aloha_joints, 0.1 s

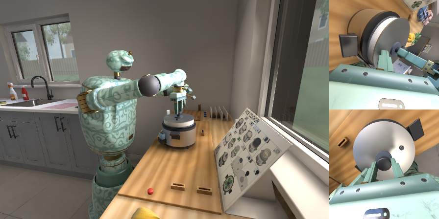R joints 115 5 -89 83 -115 115 63, 478 35 224, 0 0 -100, -38 -92 0, 38. L joints 89 54 -71 112 133 -74 -106, 477 108 202, 1 -72 -70, 1 -70 72, 0. Torso joints 253. Base. Camera 615 -840 457, -24 94 -24, 97 24 -3
[1.545, 0.936, -1.233, 1.950, 2.313, -1.292, -1.852, 0.00, 2.011, 0.089, -1.552, 1.457, -2.005, 2.009, 1.102, 0.35, 0.253, 0.000, 0.000, 0.000]

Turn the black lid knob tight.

[1.541, 0.931, -1.241, 1.947, 2.306, -1.296, -1.852, 0.00, 1.976, 0.085, -1.516, 1.449, -2.067, 2.053, 1.594, 0.26, 0.252, 0.000, 0.000, 0.000]
